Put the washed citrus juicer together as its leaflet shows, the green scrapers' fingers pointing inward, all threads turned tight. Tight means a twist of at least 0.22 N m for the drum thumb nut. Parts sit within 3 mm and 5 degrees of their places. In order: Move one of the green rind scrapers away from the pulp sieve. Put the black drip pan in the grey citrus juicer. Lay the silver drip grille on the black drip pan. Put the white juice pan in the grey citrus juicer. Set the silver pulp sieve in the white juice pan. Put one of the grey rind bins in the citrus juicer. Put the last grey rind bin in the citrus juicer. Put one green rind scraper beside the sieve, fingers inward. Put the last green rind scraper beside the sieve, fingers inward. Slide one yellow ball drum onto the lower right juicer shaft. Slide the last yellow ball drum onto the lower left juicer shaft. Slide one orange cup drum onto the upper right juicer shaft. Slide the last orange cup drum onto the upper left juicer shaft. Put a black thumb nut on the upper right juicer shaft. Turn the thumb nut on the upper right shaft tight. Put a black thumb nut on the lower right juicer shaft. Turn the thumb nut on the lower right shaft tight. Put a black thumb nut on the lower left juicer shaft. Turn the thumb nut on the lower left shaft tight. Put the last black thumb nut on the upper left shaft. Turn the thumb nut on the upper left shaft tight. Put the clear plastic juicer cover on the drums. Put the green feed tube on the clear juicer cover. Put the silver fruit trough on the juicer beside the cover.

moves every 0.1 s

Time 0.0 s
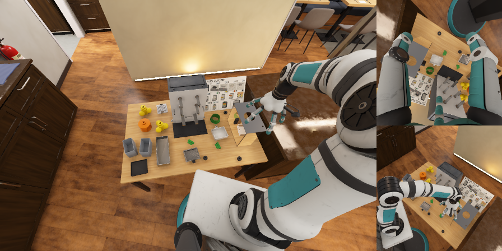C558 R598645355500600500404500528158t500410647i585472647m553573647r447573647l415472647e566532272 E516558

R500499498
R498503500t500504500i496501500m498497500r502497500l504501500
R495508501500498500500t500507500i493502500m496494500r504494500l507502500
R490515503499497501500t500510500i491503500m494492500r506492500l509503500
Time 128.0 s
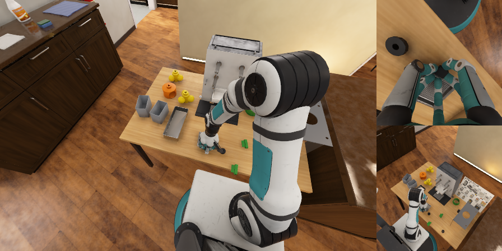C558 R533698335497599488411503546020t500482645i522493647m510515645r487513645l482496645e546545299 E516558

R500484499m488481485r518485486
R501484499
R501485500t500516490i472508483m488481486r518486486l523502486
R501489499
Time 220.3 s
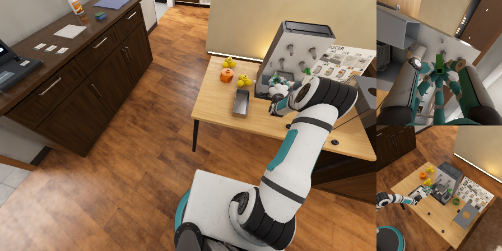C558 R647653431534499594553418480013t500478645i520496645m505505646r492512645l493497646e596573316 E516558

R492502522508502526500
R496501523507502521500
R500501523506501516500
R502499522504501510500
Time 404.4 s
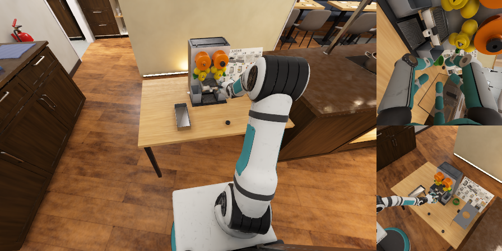C551 R568650449506557582589460522052t500467646i532489646m520527647r480528646l468490646e554548321 E491552

R504525484482490480500
R504525484481489482500
R504522485482489485500
R503519486484489488500
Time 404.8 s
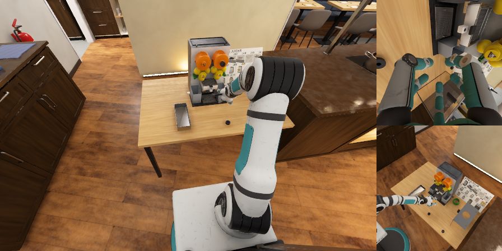C551 R570660443510573567573449545052t500467646i532489646m520527647r480528646l468490646e553549323 E491552

R504519486484487490500
R505522484483484490500
R506522484482482491500
R507522483481481492500
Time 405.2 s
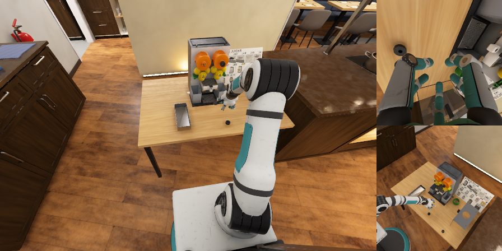C551 R572672435508589545548456576052t500467646i532489646m520527647r480528646l468490646e555552326 E491552

R508521483482480494500
R508521482482479496500
R508520482483478497500
R508519483484478498500
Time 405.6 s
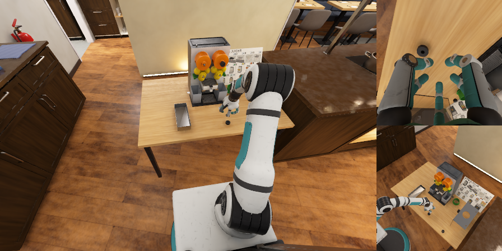C551 R575681428503597525521475595052t500467646i532489646m520527647r480528646l468490646e558558332 E491552

R508518484484479499500
R507516485486481499500
R506513487489484500500
R505509490492488500500
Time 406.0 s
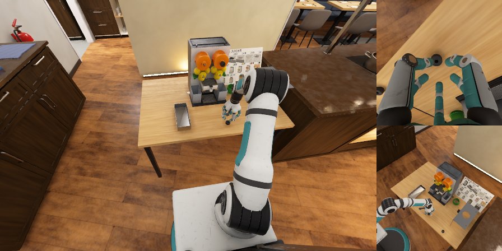C551 R578689420500600503489497599052t500467646i532489646m520527647r480528646l468490646e561565337 E491552

R503505493495493500500
R501502496498497500500
hold
hold
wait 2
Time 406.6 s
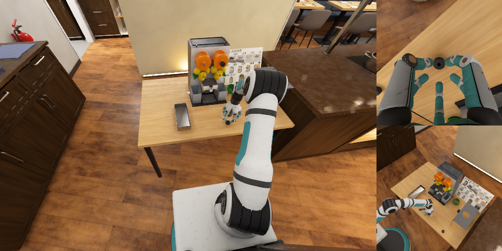C551 R578690419500600500485500599052t500467646i532489646m520527647r480528646l468490646e561567338 E491552

R500500500500503500500
R501501500500506500500
R501505500500508500500
R501509499500509500500
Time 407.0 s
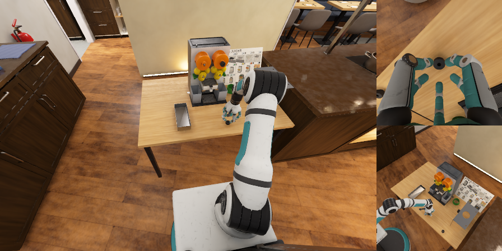C551 R579691419500600500493500600052t500467646i532489646m520527647r480528646l468490646e561567339 E491552

R500514499500507500500
R500517500501505500500
R500517500501503500500
R501516499
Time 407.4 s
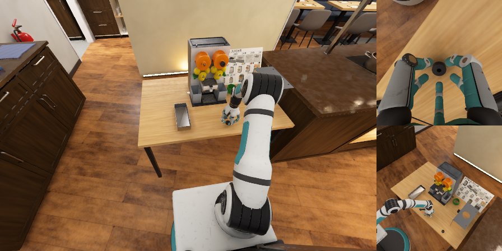C551 R579699419500600500501500600052t500467646i532489646m520527647r480528646l468490646e562571342 E491552

R501511499
R500507499
hold
R500500499
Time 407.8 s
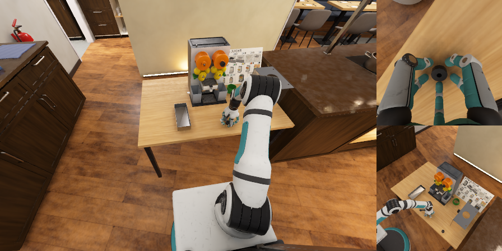C551 R579702419500600500501500600052t500467646i532489646m520527647r480528646l468490646e562574343 E491552

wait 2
Ri499501500m498498499r501499500l501500500
Rt500504500i496502500m496495499r503496500l504501500
Rt500508500i493503500m495493499r505494500l508502500
Rt500510500i490503500m494491500r506492500l510503500
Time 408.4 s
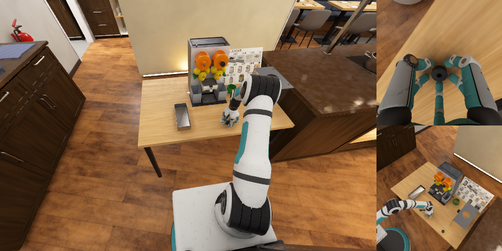C551 R579702419500600500501500600043t500470646i529491646m517523646r482525646l471491646e562573343 E491552

Rt500506500i494502500m497496500r503495500l505502500
Rt500506498i491503496m494492496r506491496l509503496
Rt500514493i479507489m487482489r513482489l521507489
Rt500517491i477508486m486480486r515480486l524508486
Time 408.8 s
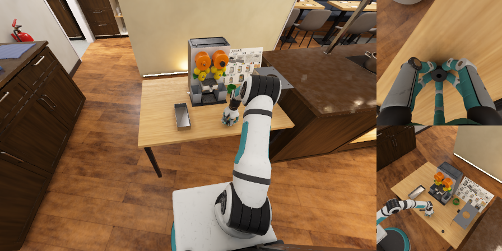C551 R579702419500600500501500600028t500477645i521493645m513517645r487518645l479493645e562573343 E491552

Ri479507488m487482488r513482488l521507488
R500497499i478507487m487482487l521508487
R500494499t500516491m487481487r513482487l522508487
R500490499i477506486m486481486r513481487l522508486
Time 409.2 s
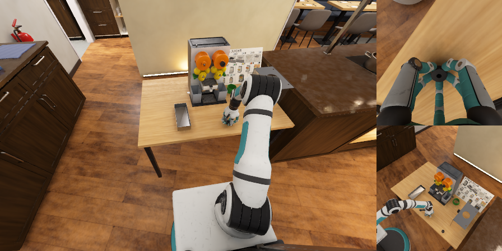C551 R579701419500600500501500600027t500478645i521494645m512517645r488517645l479493645e562573342 E491552

R500486500t500517491m486480486r513480486l523508486
R500484500t500517490i476507485m486480485l524509485
R500484499t500518490m485479485r514479485
R500486499i475507485l525509484
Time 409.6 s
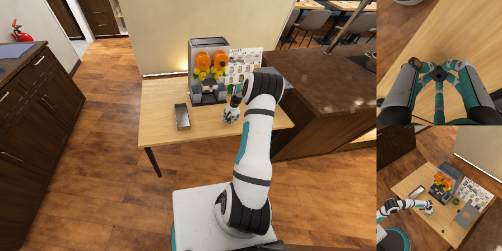C551 R579696419500600500501500600027t500478645i521493645m512517645r488517645l480493645e562569340 E491552

R500489499t500519489i474507484m485478484r515479484l525509483
R500493499i474507483m485478483r515478484l526510483
Rt500520488i473507483r515478483l526510482
Rm484477482r515477483l527510482
Rt500521488i472507482r516477482l527510481
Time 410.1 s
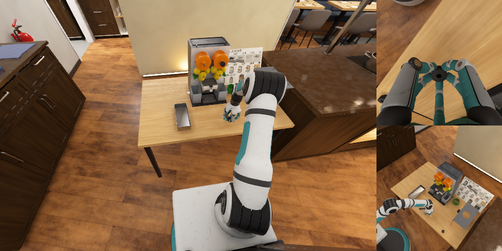C551 R579692419500600500501500600027t500478645i521493645m512517645r488517645l480493645e562568339 E491552

Rt500521487i471508481m483476480r516476481l528510480
R500498501501497499500t500522487m483475480r516475481l529511480
R500496503503493498500
R500493506506488496500
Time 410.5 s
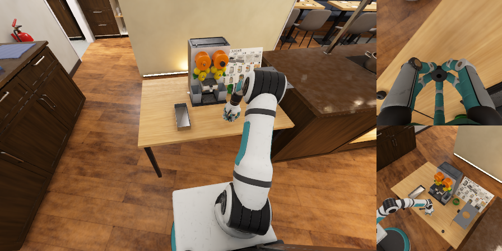C551 R579691420502600504493497600026t500478645i521494645m512517645r488517645l480493645e561567339 E491552

R500491508508484495500
R500489510509480494500
R500488511510478493500
R499487511511477492500
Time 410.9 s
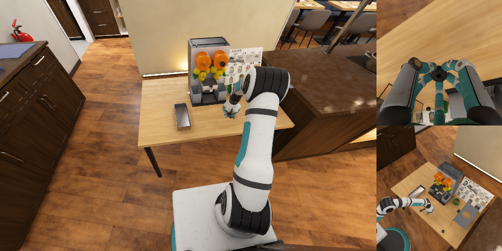C551 R579688425508598517466486593026t500478645i521494645m512517645r488517645l480493645e559563336 E491552

R499487512511477491500i470507480
R499486512510477491500
R499487512510477491500
R499486512511477490500
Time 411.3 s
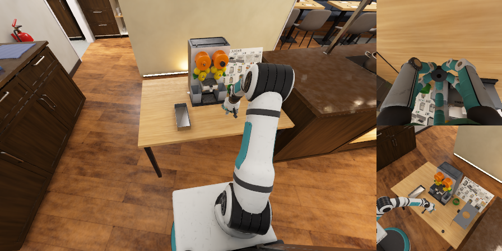C551 R579681432511592538430480569026t500478645i521493645m512517645r488517645l480493645e558558332 E491552

R499486511511478489500
R498486511511478488500
R498487512510479487500
R498486512510480486500
